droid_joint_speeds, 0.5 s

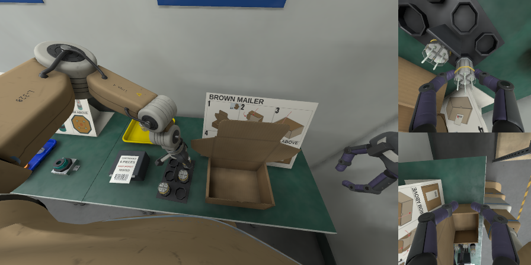R joints 144 50 -130 133 -72 26 -15, 293 -332 247, 0 0 -100, -100 0 0, 24, tips 0 -21 146, 0 20 147. L joints 94 18 -116 117 -59 -19 54, 331 123 57, 16 -14 -98, 66 75 0, 31, tips 0 24 145, 0 -23 146. Torso joints 526. Base. Head 12 52. Camera 93 14 588, 60 13 -79, 21 -98 0

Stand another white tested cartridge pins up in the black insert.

[0.00, 0.00, 0.00, 0.00, 0.00, 0.00, 0.00, 0.81, 0.000, 0.000, 0.000, 0.000, 0.000, 0.000, -0.06, 0.00, -0.03, -0.06, 0.04, -0.03, -0.10, 0.87, 0.000, 0.000, 0.000, 0.000, 0.000, 0.000, 0.000, 0.000, 0.000, 0.000, 0.00, 0.00]
